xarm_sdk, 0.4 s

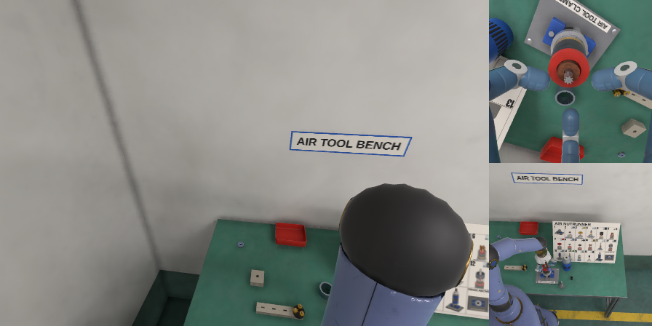R 228 -274 168, 0 0 -100, 42 91 0, 43, tips 0 -29 132, 25 15 132, -26 15 132. Base. Camera 27 125 789, 83 -25 -51, -28 -96 0
arm.set_servo_cartesian([228.1, -273.6, 167.8, -180.0, 0.1, 155.4])
arm.set_gripper_position(257)
arm.move_thumb(0.0, -29.2, 132.4)
arm.move_index(25.5, 15.0, 132.4)
arm.move_middle(-25.6, 15.0, 132.3)
base.move(0.0, 0.0, 0.0)

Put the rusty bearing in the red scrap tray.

arm.set_servo_cartesian([228.2, -275.7, 149.7, -179.9, 0.1, 155.4])
arm.set_gripper_position(205)
arm.move_thumb(0.0, -25.0, 132.4)
arm.move_index(22.1, 12.4, 132.4)
arm.move_middle(-22.3, 12.7, 132.2)
base.move(0.1, 0.1, 0.0)
